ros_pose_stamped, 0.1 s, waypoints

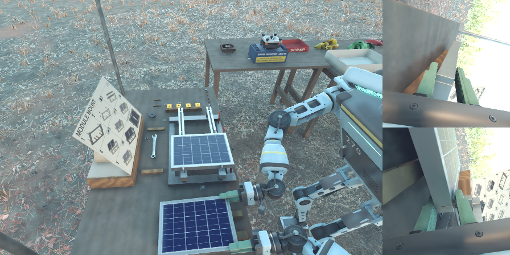R 680 72 856, 97 -2 -24, 24 0 97, 30. L 681 257 856, 97 0 -24, 24 0 97, 30. Base. Camera 841 470 1643, -5 -73 -69, -100 8 0
right_pose: {position: {x: 0.6796, y: 0.0716, z: 0.8560}, orientation: {x: 0.560, y: 0.555, z: 0.429, w: 0.441}}
right_gripper: {position: 0.0298}
left_pose: {position: {x: 0.6813, y: 0.2574, z: 0.8558}, orientation: {x: 0.557, y: 0.555, z: 0.436, w: 0.438}}
left_gripper: {position: 0.0298}
base: {forward: 0.0000, left: 0.0000, turn_left: 0.000}

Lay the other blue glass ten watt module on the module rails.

right_pose: {position: {x: 0.6651, y: 0.0723, z: 0.8875}, orientation: {x: 0.523, y: 0.518, z: 0.474, w: 0.483}}
right_gripper: {position: 0.0005}
left_pose: {position: {x: 0.6689, y: 0.2577, z: 0.8862}, orientation: {x: 0.522, y: 0.518, z: 0.479, w: 0.480}}
left_gripper: {position: 0.0002}
base: {forward: -0.0001, left: 0.0003, turn_left: 0.000}
